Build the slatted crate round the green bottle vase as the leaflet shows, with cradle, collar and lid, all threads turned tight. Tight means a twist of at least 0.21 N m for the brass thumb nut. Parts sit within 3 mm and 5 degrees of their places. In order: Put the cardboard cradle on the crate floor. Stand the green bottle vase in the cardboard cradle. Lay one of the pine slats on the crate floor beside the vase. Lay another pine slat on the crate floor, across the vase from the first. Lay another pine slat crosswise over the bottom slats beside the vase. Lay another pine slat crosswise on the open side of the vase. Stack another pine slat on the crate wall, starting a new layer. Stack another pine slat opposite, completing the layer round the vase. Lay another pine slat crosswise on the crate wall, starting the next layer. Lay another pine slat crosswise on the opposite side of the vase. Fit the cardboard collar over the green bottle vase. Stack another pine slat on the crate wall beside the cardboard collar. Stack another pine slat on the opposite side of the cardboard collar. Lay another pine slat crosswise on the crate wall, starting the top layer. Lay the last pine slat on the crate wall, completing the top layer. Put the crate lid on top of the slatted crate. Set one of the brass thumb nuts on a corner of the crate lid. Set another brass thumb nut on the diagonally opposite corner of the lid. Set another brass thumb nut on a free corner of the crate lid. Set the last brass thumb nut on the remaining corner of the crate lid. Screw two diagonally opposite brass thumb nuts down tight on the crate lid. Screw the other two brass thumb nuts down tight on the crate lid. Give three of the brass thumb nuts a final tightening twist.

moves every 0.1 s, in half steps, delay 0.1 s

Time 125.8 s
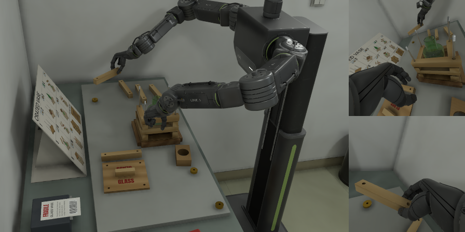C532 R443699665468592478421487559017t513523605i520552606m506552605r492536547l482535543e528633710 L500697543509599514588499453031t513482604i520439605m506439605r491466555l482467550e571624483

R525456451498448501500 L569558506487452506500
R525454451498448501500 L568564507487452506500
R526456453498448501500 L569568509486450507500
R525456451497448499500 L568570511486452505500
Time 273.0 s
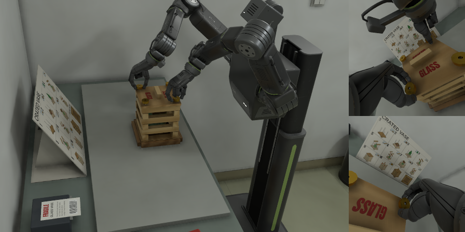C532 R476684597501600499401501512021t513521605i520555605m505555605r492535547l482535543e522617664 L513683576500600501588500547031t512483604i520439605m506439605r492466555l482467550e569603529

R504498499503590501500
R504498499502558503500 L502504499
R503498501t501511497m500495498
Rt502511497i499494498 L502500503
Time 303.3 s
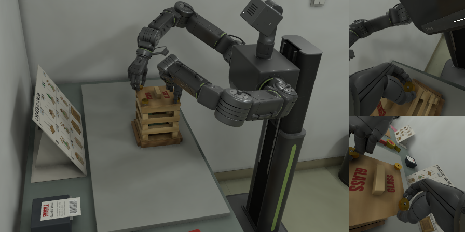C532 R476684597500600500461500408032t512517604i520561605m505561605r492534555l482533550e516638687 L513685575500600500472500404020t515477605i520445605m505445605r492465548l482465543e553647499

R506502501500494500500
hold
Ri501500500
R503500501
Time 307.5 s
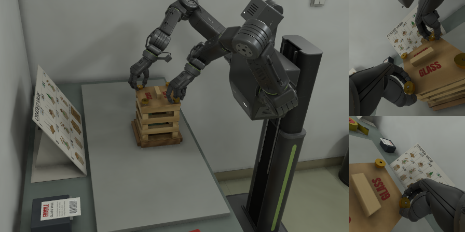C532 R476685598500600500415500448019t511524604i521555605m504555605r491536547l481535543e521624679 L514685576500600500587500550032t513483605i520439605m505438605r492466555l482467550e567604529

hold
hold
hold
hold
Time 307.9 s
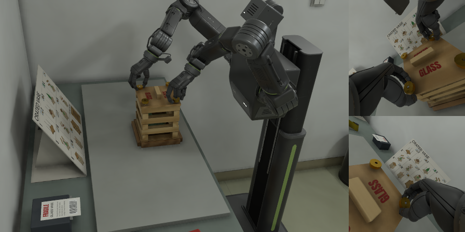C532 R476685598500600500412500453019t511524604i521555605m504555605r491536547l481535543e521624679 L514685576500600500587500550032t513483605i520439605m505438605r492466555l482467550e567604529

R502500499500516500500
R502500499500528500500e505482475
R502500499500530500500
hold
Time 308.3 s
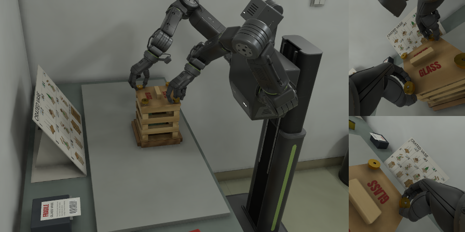C532 R476685597500600500408500460019t511524604i521555605m504555605r491536547l481535543e522622676 L514685576500600500587500550032t513483605i520439605m505438605r492466555l482467550e567604529

hold
hold
Rt510526490i497487496m500489496
hold
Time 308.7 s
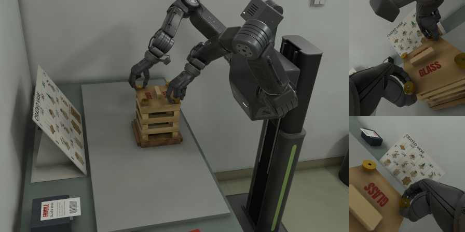C532 R476685597500600500406500466019t511524604i521555605m504555605r491536547l481535543e522621675 L514685576500600500587500550032t513483605i520439605m505438605r492466555l482467550e567604529

R502500499501504502500
R502500499500516500500
R502500499500528500500e495496479
R502500499500528500500
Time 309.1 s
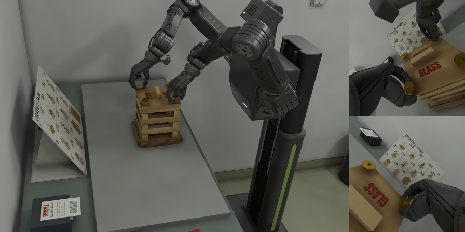C532 R476685598500600500405500469019t512524604i520556605m504555605r491536547l481535543e522620674 L514685576500600500587500550032t513483605i520439605m505438605r492466555l482467550e567604529

hold
hold
hold
hold
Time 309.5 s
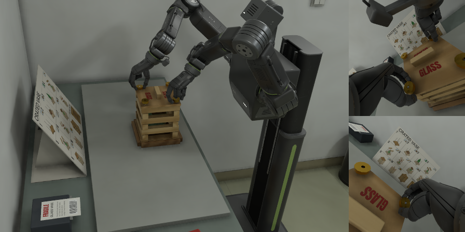C532 R476685597500600500402500479017t519525604i520555605m504555605r491536547l481535543e521620673 L514685575500600500587500550032t513483605i520439605m505438605r492466555l482467550e567604529

Rt500523490m500489495
Rt499517493i499491497m500491496
Rt500506498i500497499m500497499
Rt500499500i500501500m500501500
Rt500499500m500501500
Rt500499500i499502500m500502500
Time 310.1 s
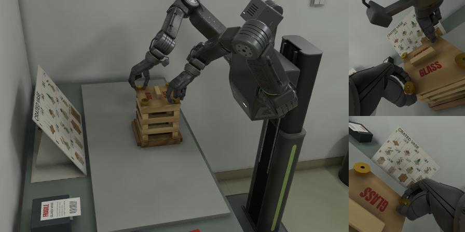C532 R476685597500600500402500479020t520524604i520556605m504556605r491536547l481535543e521620673 L514685575500600500587500550032t513483605i520439605m505438605r492466555l482467550e567604529

R501500502t500498500i499502500m500502500
Rt499494500i500505500m500506500r500499501l500500501
Rt495492500i500505500m501507500r500499504l500499503
Rt493492500i501503500r500499503
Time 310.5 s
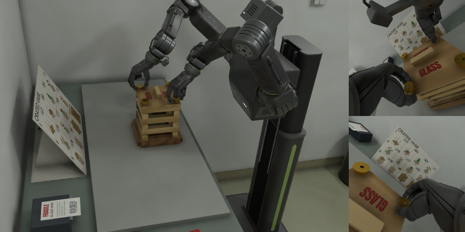C532 R476685598500600500402500479029t519519604i519561605m504562605r491535549l481535544e521620673 L514685576500600500587500550032t513483605i520439605m505438605r492466555l482467550e567604529

Rt492494500m501500500r500499505l501498504
Rt493496500r500499504l501499503
Rt494498500r500499504l501499503
Rt496499501r500500502
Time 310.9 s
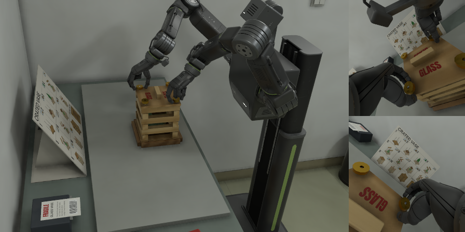C532 R476685597500600500402500479035t510514604i520562605m505562605r492534554l482533549e521620673 L514685575500600500587500550032t513483605i520439605m505438605r492466555l482467550e567604529

R503500501500498500500t498501501r500500502
R503500501500494500500r500500501l500500501
R503498501500484500500t500502500
R503496501500470500500t501502500
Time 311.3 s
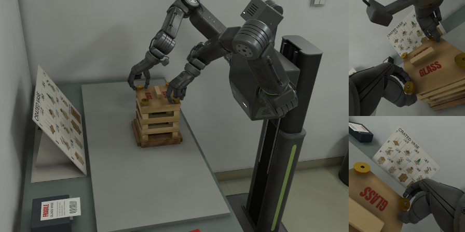C532 R476685597500600500403500477034t510515605i520562605m505562605r492534555l482532550e521621673 L514685575500600500587500550032t513483605i520439605m505438605r492466555l482467550e567604529

R503492501500436500500
R503490501500400500500t502501500
R501490502498372501500t502501500
R499492503498358501500
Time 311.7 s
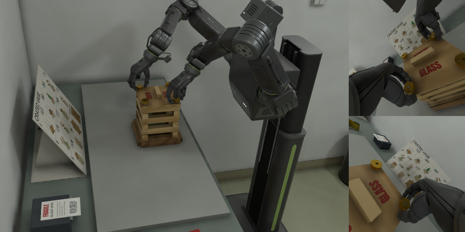C532 R477684597502600501422502438033t511516605i520562605m505562605r492534555l482532550e520628682 L514685575500600500587500550032t513483605i520439605m505438605r492466555l482467550e567604529

R498494501497354502500e464596532
R498496501496352501500
R500500500494352499500
R502504499494358499500e451572446
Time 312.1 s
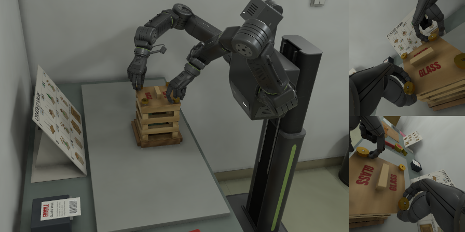C532 R476684598500600503487503401032t512517605i520562605m505562605r492534555l482532550e514642684 L514685576500600500587500550032t513483605i520439605m505438605r492466555l482467550e567604529

R503506498494394499500
R503506498494436499500
R503504498
hold
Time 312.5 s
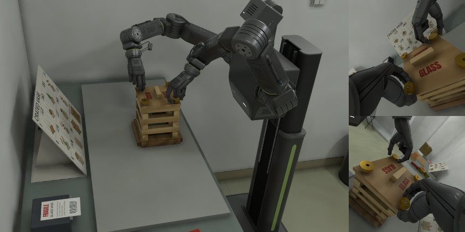C532 R476685598500600500533500406032t512517605i520562605m505562605r492534555l482532550e509648678 L514685575500600500587500550032t513483605i520439605m505438605r492466555l482467550e567604529

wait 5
R503500498i499500500
hold
hold
R503500498 Lt500494500i500505500m500505500
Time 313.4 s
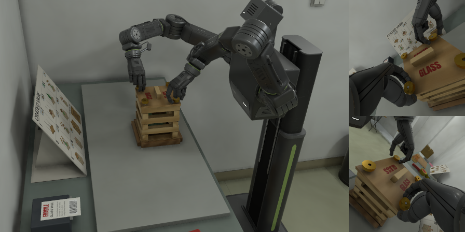C532 R476685598500600500534500406032t512517605i520561605m505562605r492534555l482532550e509648678 L514685576500600500587500550032t513483605i520439605m505438605r492466555l482467550e567604529

Ri500500501 L502498499499502498500
L502498499499504498500t500494500i500505500m500505500
L502498499500506500500t500495500i500505500m500505500
Ri500502500 L502500499500514500500t500498499i500501500m500501500
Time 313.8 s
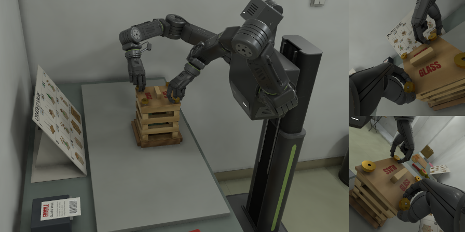C532 R476685597500600500534500406032t512517605i519560606m505562605r492534555l482532550e509648678 L514684576500600500587500549022t513479605i520444606m505443606r492466555l482467550e567604529

Ri501502500 L502500499500528500500t500493498i499502499m500502499
L503500498500556500500t500488497i499504499m500504498r500500498l500500498
L503500498500586500500t500486496i499506498m500506497l501500498e517534411
L503498498501608502500m500505498r500500497
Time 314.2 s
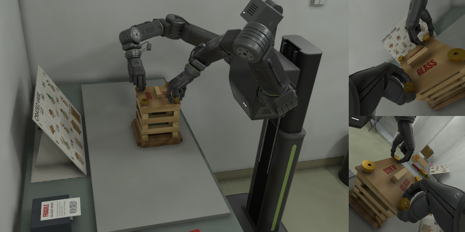C532 R476685597500600500534500406032t512517605i520561605m505562605r492534555l482532550e509648678 L514685576501600499596499526021t514477605i520444605m505444605r492466554l482467548e568606522

Ri500502500 L502498499501618502500t499491498i499505499m500504499l501499498
L503498501501622502500r500500498l500500498e515574391
Ri500503500 L503498501501624502500t498492498r500500498l500500498
L503498501501624502500i500507498r500500498l500500498
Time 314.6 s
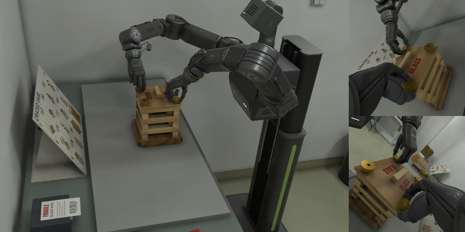C532 R476685597500600500534500406032t512517605i520561605m505562605r492534555l482532550e509648678 L514685575501600499593499464020t514477604i520442606m504444605r492466551l482466546e571616505

L501498502501624502500t498491498i500508498r500500498
L500498500501624502500t498490497m501506497r500500498l500499498
L499498498503624501500t497488497i499505499m500507498r500499498e451608463
L501500497503624501500t494488496
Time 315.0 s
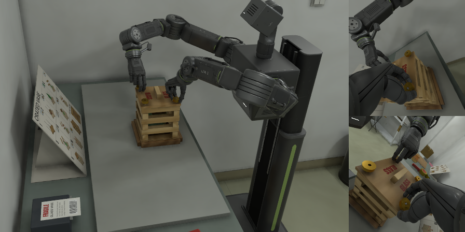C532 R477685597500600500534500406033t512517605i520563605m505562605r492534555l482532550e509648678 L514685576500600498551498414019t518476604i520445605m505444605r492466549l482466544e566632495

L501500497503626501500t492489496m500506498l500499499
L500500500503626501500t491489497r500499499e427570528
L500500500503620498500
Ri500500501 L500498500503590498500t490489497
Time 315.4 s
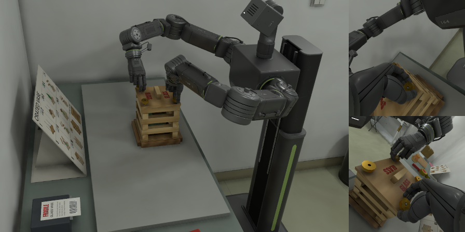C532 R477685597500600500534500406033t512517605i520563605m505562605r492534555l482532550e509648678 L514685575499600499489499401019t518476604i520444605m504444605r492465547l482465543e557644497

hold
hold
hold
R503500501 L501500502500500500500
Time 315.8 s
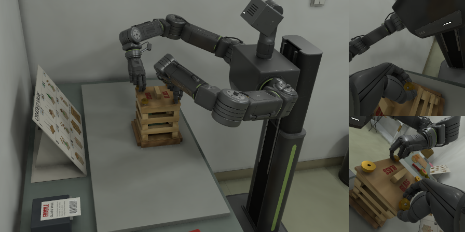C532 R477685597500600500534500406032t512517605i520562606m505562605r492534555l482532550e509648678 L514685575499600501467501406019t518476605i520444605m504444605r492465547l482465543e553647499

Ri500501500
hold
hold
hold
Ri500501499 L501500502500500500500
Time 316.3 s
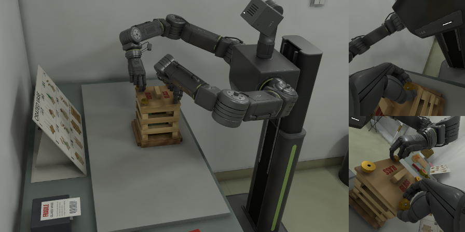C532 R477685597500600500534500406032t512517605i520562606m505562605r492534555l482532550e509648678 L514685575499600502468501405019t518476605i520445605m504444605r492465547l482465543e553647499

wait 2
Ri500499500
hold
Lt495494498i500503499m501504499
Lt499499500i500501500m500501500
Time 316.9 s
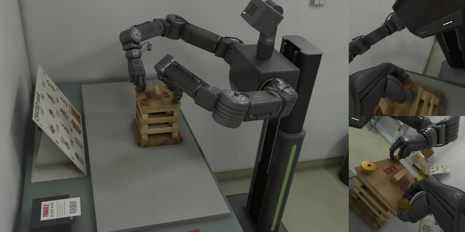C532 R477685597500600500534500406032t512517605i520561605m505562605r492534555l482532550e509648678 L514685575499600502468502405020t518476604i520444605m505444605r492465547l482465543e553647499

Lt500501500i500499500m500499500
R501498502 Lt499502500i500498500m500498500
Lt498502500i500498500m500497500
Lt499502500i500497500m500497500
Lt497505500i500496500m500497500r500500501l500501501
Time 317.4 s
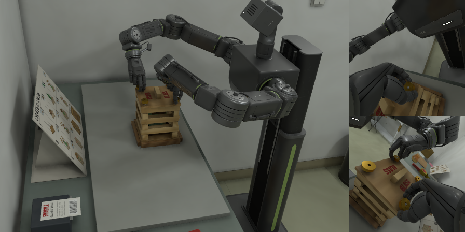C532 R476685597500600500534500406032t512517605i520561605m505562605r492534555l482532550e509648678 L514685575499600502468501405025t518479605i520442605m505441605r492465547l482465543e553647499

Lt495506500r500501505l500502504
Lt495504500l500501503
Lt497501500m501499500r500501503l501501505
Lr500500502
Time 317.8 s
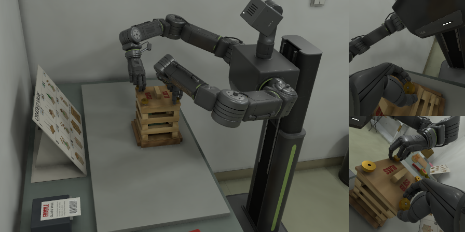C532 R476685597500600500534500406032t512517605i520561605m505562605r492534555l482532550e509648678 L514685575499600502468501405032t513484605i520438605m505439606r492466552l482466547e553647499

L501498502496496498500
L499498503496490498500r500500502
L499494503496480498500l500500501
L501492502497458499500r500500502
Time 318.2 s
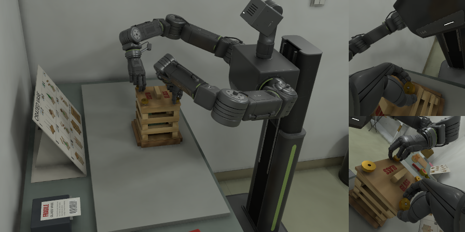C532 R476685597500600500534500406032t512517605i520561605m505562605r492534555l482532550e509648678 L513685576500600500472500404032t513483605i520438605m506438606r492466554l482467549e553646499

L502490499497420499500e547464470
L503490498500386500500e568442465
L503492498501362502500e581414476
L504494499501354502500e581392498
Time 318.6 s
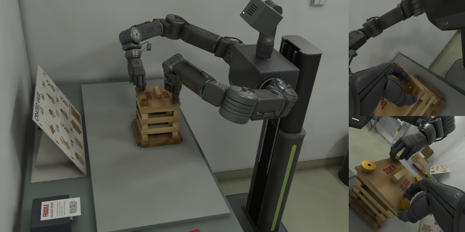C532 R477685597500600500534500406032t512517605i520561605m505562605r492534555l482532550e509648678 L513684575501600498522498402032t513483605i520438605m506438606r492466555l482467550e562639495

L506494501502352503500
L506496501504350502500
L506500501502350503500e540364594
L503504501502370503500
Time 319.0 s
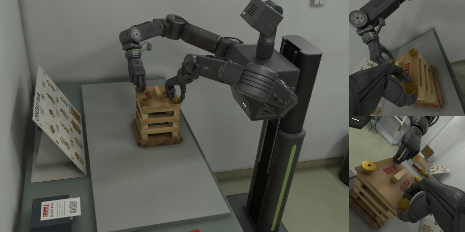C532 R477685597500600500534500406032t512517605i520561605m505562605r492534555l482532550e509648678 L514684575503600499585497448032t513483605i520438605m506438606r492466555l482467550e571619502

L502506499501412504500
L500506500501452504500
hold
hold
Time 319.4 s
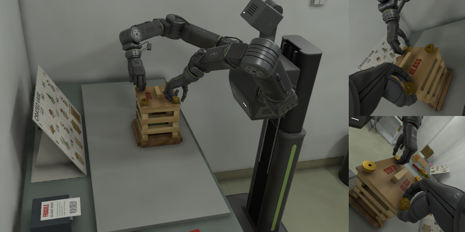C532 R476685598500600500534500406032t512517605i520561605m505562605r492534555l482532550e509648678 L514685576501600501599499484032t513483605i520438605m506438606r492466555l482467550e572610511

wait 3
L502500499
hold
hold
L501500497t499497500i499503500m500503500
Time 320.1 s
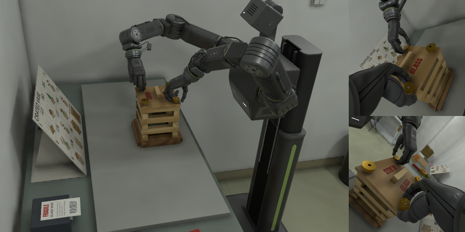C532 R477685597500600500534500406032t512517605i520561605m505562605r492534555l482532550e509648678 L514685575501600501599499484032t513483605i520438605m506438605r492466555l482467550e572610511

L499500498498500501500t499491500i499509500m500509500
Lt500496499i500502499m500502499
Lt501488497i500505499m499506498r500500499l500500499
Lt502479493i499508497m499508496r500500497l500500498
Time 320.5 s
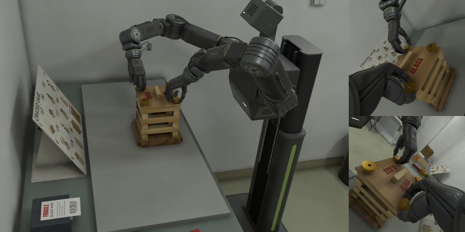C532 R477685597500600500534500406032t512517605i520561605m505562605r492534555l482532550e509648678 L513685575500600500599500484023t513479604i520443605m505443604r492466555l482467550e572610511

L500500500501504502500t503474490i498512497m499511496
L500498500501526502500m500509497l501500498
L498498501500550500500t503475491i499512497m500509497r500500498l501500498e502532457
L498498501500570500500r500500498
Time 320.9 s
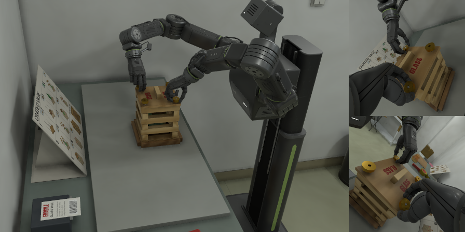C532 R477685597500600500534500406032t512517605i520561605m505562605r492534555l482532550e509648678 L513685575500600500597500475019t513477604i520444605m505446604r492466552l483467547e572612508

L498498501500576500500i499512496r500500498l500500498
L499498503501558502500m500507497r499500498l500500498
L502498503501536502500
L502498503t498475490i498513496m500505498r500500498l500500498
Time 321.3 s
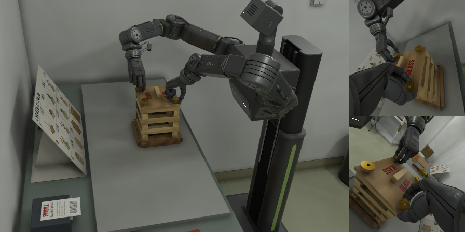C532 R476685597500600500534500406032t512517605i520561605m505562605r492534555l482532550e509648678 L513685575500600500583500445018t516477604i520444605m505449604r492466550l482467545e571619501

hold
hold
Lt496475490r500499499l500499499
L501498504500504500500
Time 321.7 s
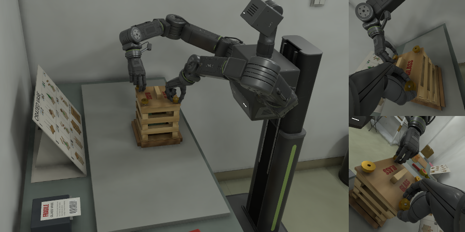C532 R477685597500600500534500406032t512517605i520561605m505562605r492534555l482532550e509648678 L513685575500600500582500443018t516476604i519444605m504448604r492466548l482466543e571620500

L501498504500524500500e492518488
L501498504500544500500
L501498504501542502500t495475490r499499499l500499500
hold
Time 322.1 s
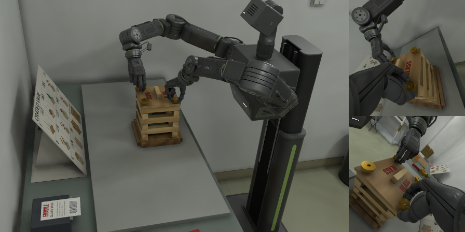C532 R477685597500600500534500406032t512517605i520561605m505562605r492534555l482532550e509648678 L513685575500600500572500431018t515476604i519444605m504448604r492465547l482465543e570624498

L502498503501514502500
hold
hold
Lt495476490r500499500
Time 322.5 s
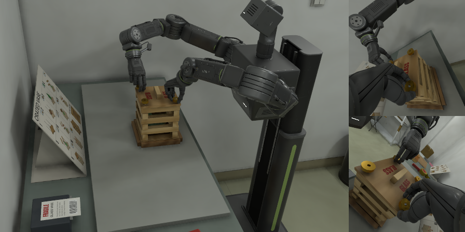C532 R477685597500600500534500406032t512517605i520561605m505562605r492534555l482532550e509648678 L513685575499600500568501427018t514476604i519443605m504448604r491465547l482465543e570625497

L502498503500506500500
L502498503500524500500
L501498504500544500500
L501498504500542500500
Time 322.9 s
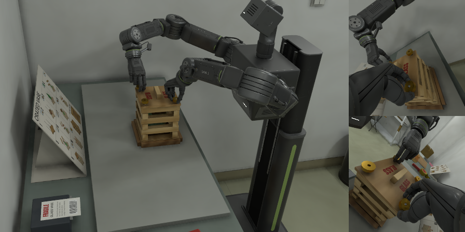C532 R477685597500600500534500406032t512517605i520561605m505562605r492534555l482532550e509648678 L513685575500600500562500421018t511476604i519443605m504448604r491464547l482465543e569628496

hold
hold
Lt500477491i499514495
hold
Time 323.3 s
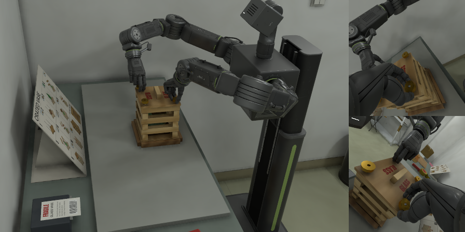C532 R477685597500600500534500406032t512517605i520561605m505562605r492534555l482532550e509648678 L513685575500600500552500415018t510476604i519444605m504447604r491464547l482465543e567632495

hold
L502498503500526500500
L502498503500544500500e476536497
L502498503500544500500
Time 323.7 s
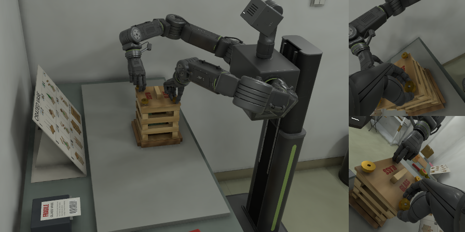C532 R477685597500600500534500406032t512517605i520561605m505562605r492534555l482532550e509648678 L513685575500600500544500410018t510476604i520444605m504448604r491464547l482465543e566634494

L502498503502530499500
hold
hold
hold
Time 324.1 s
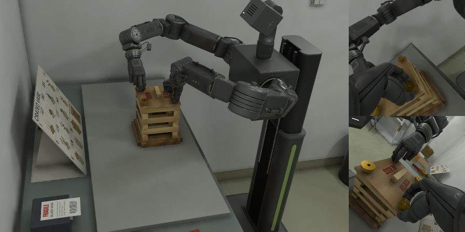C532 R476685597500600500534500406032t512517605i520561605m505562605r492534555l482532550e509648678 L513685575500600501533500406018t512476604i520443605m504448604r491464547l482465543e564637494

hold
L504498502498518501500
L504498502498530501500
L504498502500530500500
hold
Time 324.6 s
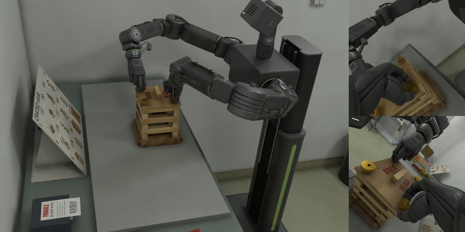C532 R476685597500600500534500406032t512517605i520561605m505562605r492534555l482532550e509648678 L512685575500600500525500403015t509474603i519443605m504449604r491464547l482465543e562639494

Lt506480493i498518494m500506498
L508498502
Lt509481494i498519494
hold
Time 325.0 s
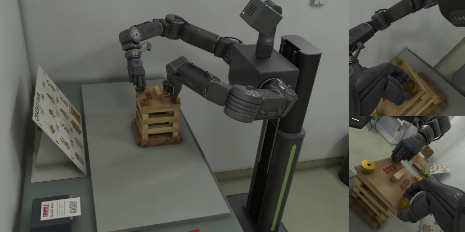C532 R476685597500600500534500406032t512517605i520561605m505562605r492534555l482532550e509648678 L512685575500600501520500402011t507472603i520444605m505452603r491464547l482465543e562640494

L504498499500500500500t509480493
hold
Rm500500501 Lt509479492m500503499
hold
Lt508482493i498517494m500502499
Lt503493498i499507498m500501500
Lt500501500i499500500m500499500
Lt500501500i499499500
Lt500501500i500499500m500498500
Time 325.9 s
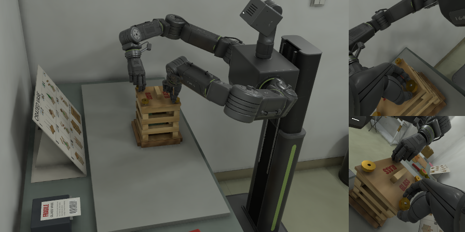C532 R476685597500600500534500406032t512517605i520561605m505561606r492534555l482532550e509648678 L512685575500600501520501402014t507473603i520442606m504451603r491464547l482465543e562640494

Lt501502500i500498500m500498500
Lt501505500i500496500m500495500
Lt504510501i500493500m500489501r500500503l500500502
Lt505508501i500496500m501487502l500502504
Rm500501500 Li500500499m501491502r500502506l500501503
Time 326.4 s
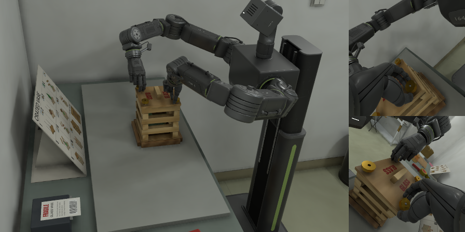C532 R477685597500600500534500406032t512517605i520561605m505561606r492534555l482532550e509648678 L512685575500600501520500402028t509480604i520436606m504443604r491464549l482465544e562640494

Li500503500m501498501r500501503l501502504
Lt501500500i500502500r500500503l501501503
Lr500500502
L506500501500498500500
